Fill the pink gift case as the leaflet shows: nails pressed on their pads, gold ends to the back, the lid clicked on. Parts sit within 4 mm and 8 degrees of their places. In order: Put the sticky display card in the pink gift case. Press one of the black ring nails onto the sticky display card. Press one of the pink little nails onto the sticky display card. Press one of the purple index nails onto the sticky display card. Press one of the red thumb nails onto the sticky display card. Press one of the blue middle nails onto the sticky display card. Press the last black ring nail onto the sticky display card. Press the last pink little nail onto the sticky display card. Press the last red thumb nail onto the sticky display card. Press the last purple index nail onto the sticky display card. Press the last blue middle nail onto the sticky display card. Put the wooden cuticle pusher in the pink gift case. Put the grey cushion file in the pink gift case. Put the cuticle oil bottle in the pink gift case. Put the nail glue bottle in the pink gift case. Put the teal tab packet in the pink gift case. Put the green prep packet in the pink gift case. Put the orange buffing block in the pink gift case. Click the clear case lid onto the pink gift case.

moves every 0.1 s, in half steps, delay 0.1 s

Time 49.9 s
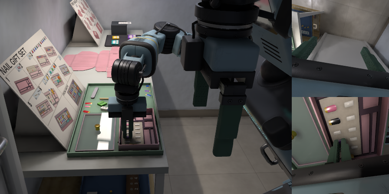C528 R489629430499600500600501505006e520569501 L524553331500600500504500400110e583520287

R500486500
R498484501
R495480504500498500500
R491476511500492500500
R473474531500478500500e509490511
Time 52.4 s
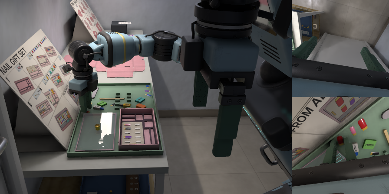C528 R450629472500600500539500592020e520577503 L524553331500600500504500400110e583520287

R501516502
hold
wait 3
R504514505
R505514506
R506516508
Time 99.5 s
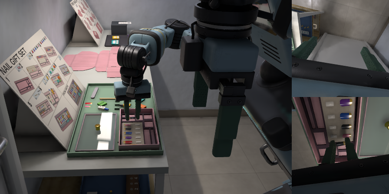C528 R494625448500600500402500483023e530569515 L524553331500600500504500400110e583520287

R512514480500512500500
R503504495500504500500
R500500500
hold
hold
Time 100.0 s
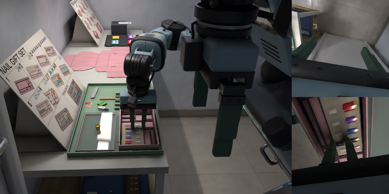C528 R497628441500600500400500495023e528569512 L524553331500600500504500400110e583520287

R497502500
hold
R500502500
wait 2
R500500500500500500510
R500500500500500500503
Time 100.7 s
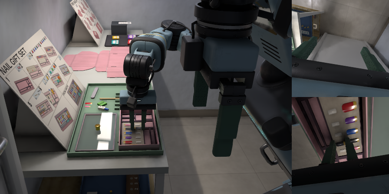C528 R497628441500600500400500495023e528569512 L524553331500600500504500400110e583520287

hold
R500498503
R498496507
hold
hold
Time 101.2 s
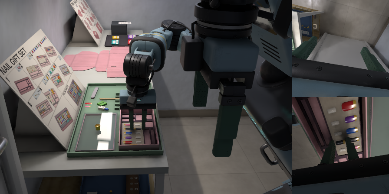C528 R497628442500600500400500495026e528569512 L524553331500600500504500400110e583520287

hold
R501500502500500500481
hold
R501502502
R500504500
hold
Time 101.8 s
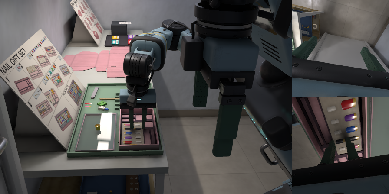C528 R497628443500600499400500495026e528569513 L524553331500600500504500400110e583520287

hold
R500502497
hold
hold
R500502500
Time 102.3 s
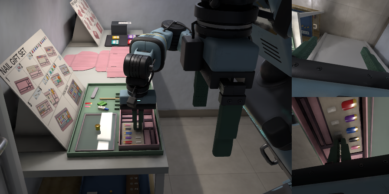C528 R497629442500600499400500495005e528569513 L524553331500600500504500400110e583520287

R500504500
R500506500
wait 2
R500498500
R498492501
R488480510
R471472525500504500500
R444466545500508500500
R421466565500508500495
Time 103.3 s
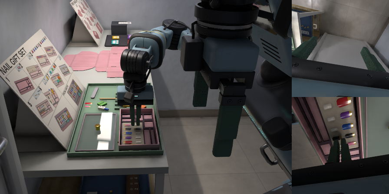C528 R494625445500600499400500496005e529569513 L524553331500600500504500400110e583520287

R404478579500510500500e503500503
R398494584501512502500e496500495
R397506585501512502500
R398512584501510502500
R401522582501510502500
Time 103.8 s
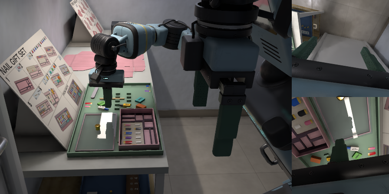C528 R468620466500600499400500506000e529569513 L524553331500600500504500400110e583520287

R412528572501510502500
R435526553501508502500
R459518532
R480510514
R495504504
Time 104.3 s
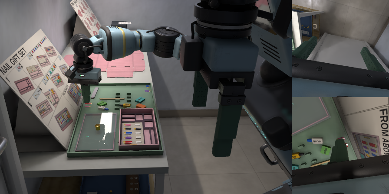C528 R449626482500600499401501514000e521574504 L524553331500600500504500400110e583520287

hold
hold
hold
hold
R499508498
R497514497
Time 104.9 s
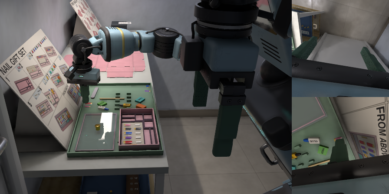C528 R447627483500600500401500513000e521574504 L524553331500600500504500400110e583520287

R500516497500498500500
R502516499
R500512500
hold
R500502500
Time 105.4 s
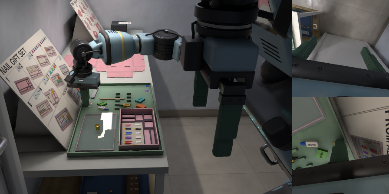C528 R447631482500600500401500513000e521576504 L524553331500600500504500400110e583520287

R503502500
R504502499
R507502499
R510502499
R510502499
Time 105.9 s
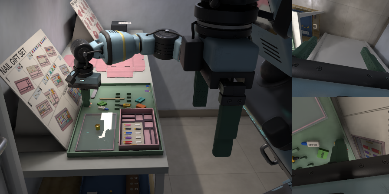C528 R448631482499600500401499513000e522576505 L524553331500600500504500400110e583520287

R510502499
R510502499
R510502499
R510502499
R509502498
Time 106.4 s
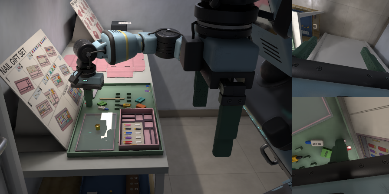C528 R451631482499600500401499513000e523576508 L524553331500600500504500400110e583520287

R509502498
R509502498
R509502498
R507502499
hold
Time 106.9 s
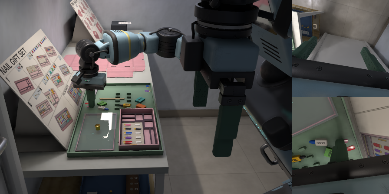C528 R453631481499600500401499513000e525576510 L524553331500600500504500400110e583520287

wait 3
R501500502
R501496502
R498492501
R496484501
R494480502
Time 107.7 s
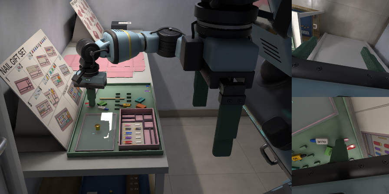C528 R453630482500600500401500513000e525575510 L524553331500600500504500400110e583520287

R491484502500502500500e495488491
R488492505500502500527e492490488
hold
R496502501
hold
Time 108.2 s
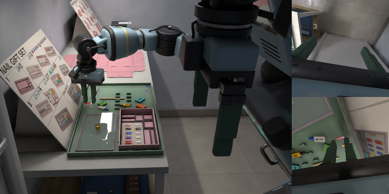C528 R451627483500600500401500513026e524573508 L524553331500600500504500400110e583520287

hold
hold
R500508497500492500500
R500516494500486500500
R500518497500490500500
R500516500
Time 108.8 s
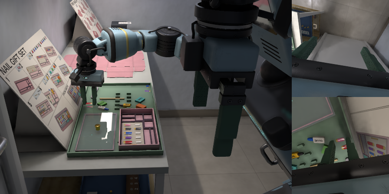C528 R451629482500600500400500508027e524574508 L524553331500600500504500400110e583520287

R500512500
hold
R502502499
hold
R500502500
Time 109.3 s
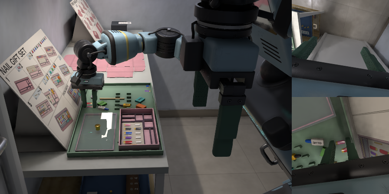C528 R451631482500600500400500506027e524575508 L524553331500600500504500400110e583520287

hold
R500502500500500500497
R500502500500500500496
hold
R498502501500500500497
hold
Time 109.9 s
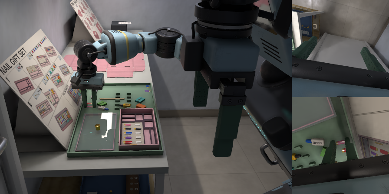C528 R451631482500600500400500506022e524575508 L524553331500600500504500400110e583520287

hold
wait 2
R506482495500514500500
R515464487500530500500
R529452478500554500500
R541450471500578500500
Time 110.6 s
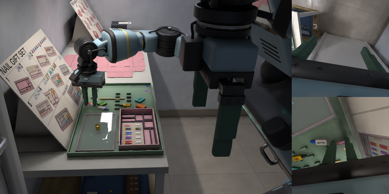C528 R453628481500600500402500518022e524574509 L524553331500600500504500400110e583520287

R545466467500588500500
R547488465500588500500e521480519
R547498465500590500500
R547500465499592498500
R547500465499590498500
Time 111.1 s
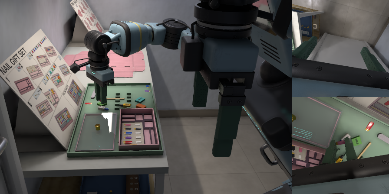C528 R465620472499600500444499583022e529568514 L524553331501600500504500400110e583520287

R547500465500590500500
R547500465500590500500e511484507
R547500465499592498500e508484503
R548500464499594498500e508486503
R548504464500594500500e507486502
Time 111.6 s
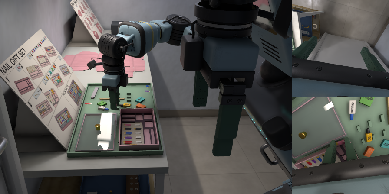C528 R477620463499600500518500598022e533565516 L524553331500600500504500400110e583520287

R548506464500594500500e506486500
R548512464500594500500e504486499
R548524464499594498500
R544532465499588498500
R532530476500566500500
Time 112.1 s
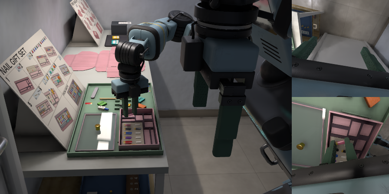C528 R490623453499600500588501547022e534562516 L524553331500600500504500400110e583520287

R520520486500540500500
R510510494499518498500
hold
hold
hold
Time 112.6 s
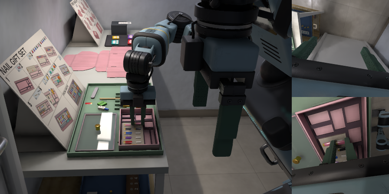C528 R497628448500600500600500505022e533562515 L524553331500600500504500400110e583520287

R500504500
R500506500
R500506500
R498504501
hold
R500502500
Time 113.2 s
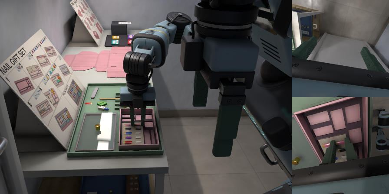C528 R497629448500600500600500505022e533563515 L524553331500600500504500400110e583520287

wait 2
R500500500500500500503
hold
R500498500
R500494500
R500492500
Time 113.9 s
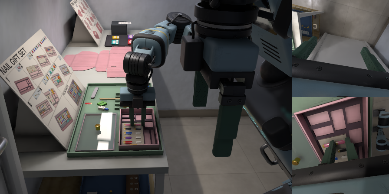C528 R497629448500600500600500505025e533563515 L524553331500600500504500400110e583520287

R499496498
hold
hold
hold
R500500500500500500483
hold
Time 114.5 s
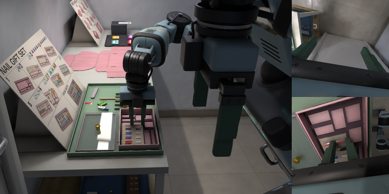C528 R497628448500600500600500505025e533562515 L524553331500600500504500400110e583520287

hold
R497502500
hold
R500502500
hold
hold
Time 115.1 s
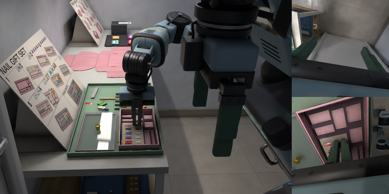C528 R496629448500600500600500505006e532563515 L524553331500600500504500400110e583520287

R500502500
hold
R500504500
R500506500
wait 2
R500500500
R498492501
R488480510
R471472525e510488505
R444466545500502500500
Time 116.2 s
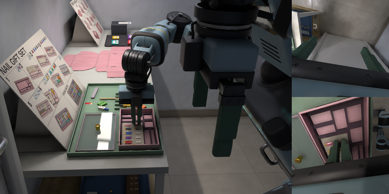C528 R496628449500600500600500505006e533562515 L524553331500600500504500400110e583520287

R421466565500504500494
R407480576500504500500
R400494583501504502500
R397502585501504502500
R395510584501504502500e470512471
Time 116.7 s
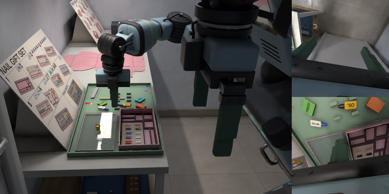C528 R476620464500600500600500503000e533563516 L524553331500600500504500400110e583520287

R402520579501504502500
R413526571501504502500
R435528553
R459520532
R480510514
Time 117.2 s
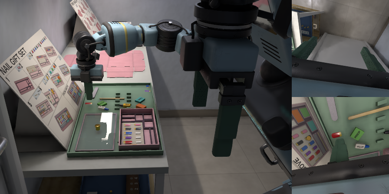C528 R449626487501600499600499499000e523569506 L524553331500600500504500400110e583520287

hold
hold
hold
R499508498
R499514498501498502500
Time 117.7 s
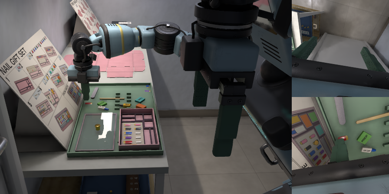C528 R447627488500600500600500499000e522570504 L524553331500600500504500400110e583520287

R499518498
R500516500
R500512500
R500506500
hold
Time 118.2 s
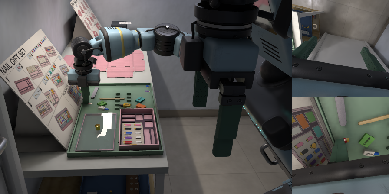C528 R447631488499600501600501500000e522572505 L524553331500600500504500400110e583520287

R503502500
R506502500
R507502499
R510502499
R511502501
